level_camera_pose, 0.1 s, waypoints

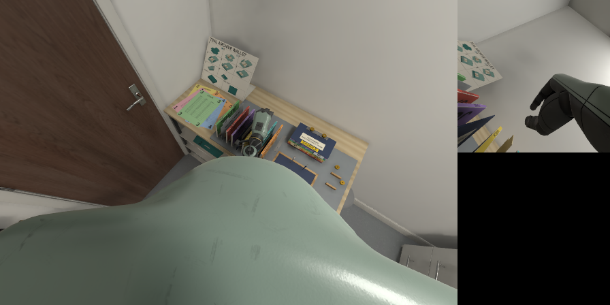R 199 696 550, 49 52 70, 3 -82 58, 7, tips 20 38 149, 21 74 150, 8 53 90, -13 48 79. Base. Camera 1737, 0 90 43, 100 0 0
R550674388549552570503418558007t500500500i500500500m500500500r500500500 B500500500

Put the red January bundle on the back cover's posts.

R545675390536554576485423562008t500499500i500501501m500499500
